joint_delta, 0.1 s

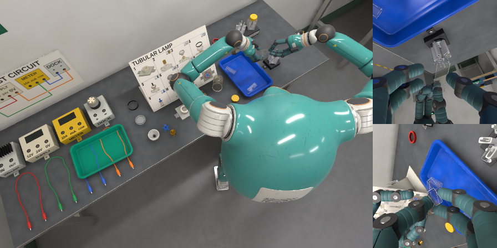R joints 55 60 -39 111 -91 57 -18, 483 -91 182, 25 68 -69, -23 -65 -72, 1, tips 0 -10 145, 12 12 147, -12 4 145. L joints 58 37 -36 110 -113 71 64, 476 -21 179, 26 -66 -71, 96 8 28, 29, tips 0 24 145, 12 -23 147, -12 -23 147. Torso joints 479. Base. Camera -281 307 1074, 39 4 -92, -1 -100 -5

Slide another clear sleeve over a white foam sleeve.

R540500489484506547606499t500505498i500493498m500500500 L517493499541493580610502t500501500i500500500m500499500
